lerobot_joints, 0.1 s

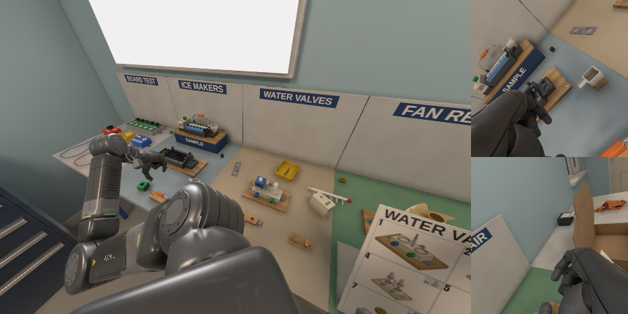R joints 79 11 -59 94 23 -84 120, 605 57 334, 49 66 -57, 80 -60 0, 19, tips 17 23 106, 17 71 108, 6 43 74, -10 40 66, -21 39 59. L joints -51 13 111 101 74 -90 -40, -148 650 120, -10 7 -99, -77 -63 3, 30, tips 15 -15 124, 15 -78 126, 6 -43 74, -10 -40 66, -21 -39 60. Torso joints 295. Base. Head 72 38. Camera 34 85 579, 22 75 -62, 95 -30 -3
{"right_j1.pos": 78.9, "right_j2.pos": 11.4, "right_j3.pos": -58.5, "right_j4.pos": 94.4, "right_j5.pos": 23.2, "right_j6.pos": -84.3, "right_j7.pos": 120.4, "right_grip.pos": 20, "right_thumb_x.pos": 16.8, "right_thumb_y.pos": 22.9, "right_thumb_z.pos": 106.1, "right_index_x.pos": 16.9, "right_index_y.pos": 71.1, "right_index_z.pos": 107.7, "right_middle_x.pos": 6.2, "right_middle_y.pos": 43.4, "right_middle_z.pos": 74.3, "right_ring_x.pos": -9.5, "right_ring_y.pos": 40.4, "right_ring_z.pos": 65.8, "right_little_x.pos": -21.4, "right_little_y.pos": 39.4, "right_little_z.pos": 59.2, "left_j1.pos": -51.4, "left_j2.pos": 13.0, "left_j3.pos": 110.7, "left_j4.pos": 101.4, "left_j5.pos": 74.2, "left_j6.pos": -90.0, "left_j7.pos": -40.2, "left_grip.pos": 31, "left_thumb_x.pos": 14.8, "left_thumb_y.pos": -15.2, "left_thumb_z.pos": 124.4, "left_index_x.pos": 15.2, "left_index_y.pos": -77.7, "left_index_z.pos": 125.5, "left_middle_x.pos": 5.9, "left_middle_y.pos": -43.2, "left_middle_z.pos": 74.1, "left_ring_x.pos": -9.9, "left_ring_y.pos": -40.1, "left_ring_z.pos": 66.1, "left_little_x.pos": -21.2, "left_little_y.pos": -38.7, "left_little_z.pos": 59.9, "t1.pos": 295.5, "forward.pos": 0.0, "left.pos": 0.0, "turn_left.pos": 0.0, "pan.pos": 72.3, "tilt.pos": 37.5}

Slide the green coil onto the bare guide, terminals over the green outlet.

{"right_j1.pos": 79.0, "right_j2.pos": 11.4, "right_j3.pos": -58.5, "right_j4.pos": 94.3, "right_j5.pos": 23.2, "right_j6.pos": -84.2, "right_j7.pos": 120.4, "right_grip.pos": 20, "right_thumb_x.pos": 16.7, "right_thumb_y.pos": 22.8, "right_thumb_z.pos": 106.1, "right_index_x.pos": 16.9, "right_index_y.pos": 71.2, "right_index_z.pos": 107.6, "right_middle_x.pos": 6.2, "right_middle_y.pos": 43.5, "right_middle_z.pos": 74.4, "right_ring_x.pos": -9.5, "right_ring_y.pos": 40.6, "right_ring_z.pos": 65.8, "right_little_x.pos": -20.7, "right_little_y.pos": 39.2, "right_little_z.pos": 58.7, "left_j1.pos": -46.8, "left_j2.pos": 12.3, "left_j3.pos": 115.1, "left_j4.pos": 98.6, "left_j5.pos": 63.0, "left_j6.pos": -87.8, "left_j7.pos": -41.0, "left_grip.pos": 32, "left_thumb_x.pos": 14.9, "left_thumb_y.pos": -15.3, "left_thumb_z.pos": 124.4, "left_index_x.pos": 15.2, "left_index_y.pos": -77.6, "left_index_z.pos": 125.5, "left_middle_x.pos": 5.8, "left_middle_y.pos": -43.2, "left_middle_z.pos": 74.3, "left_ring_x.pos": -9.9, "left_ring_y.pos": -40.2, "left_ring_z.pos": 65.5, "left_little_x.pos": -20.9, "left_little_y.pos": -38.6, "left_little_z.pos": 60.0, "t1.pos": 295.1, "forward.pos": 0.0, "left.pos": 0.0, "turn_left.pos": 0.0, "pan.pos": 72.2, "tilt.pos": 37.5}
